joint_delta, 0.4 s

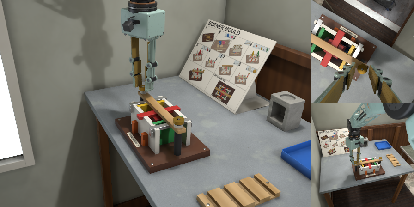R joints -11 51 74 0 55 168, 953 181 157, 0 0 -100, -39 92 0, 43. Torso joints 123. Base. Camera 580 -729 571, 37 81 -45, 91 -41 0

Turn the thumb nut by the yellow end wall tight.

R500460495500544500537
